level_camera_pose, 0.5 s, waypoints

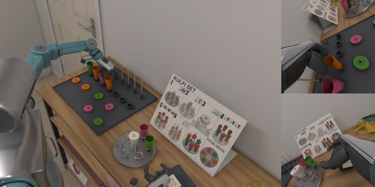R 63 940 606, -18 34 92, 98 0 19, 29, tips 15 16 124, 15 77 125, 6 43 74. L -181 984 1225, 0 100 0, -95 0 32, 40, tips 15 -19 125, 21 -74 125, 4 -74 125. Base. Camera 1083, 0 67 74, 100 -1 0
R516735401482534592598500519029t500500500i500500500m500500500 L455746556500600500405500532040t500500500i500500500m500500500 B500500500

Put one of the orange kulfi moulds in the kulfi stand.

R516735402482534592598500519030t501501500 L455746556500600500405500532021t501489498i499507499m500505499
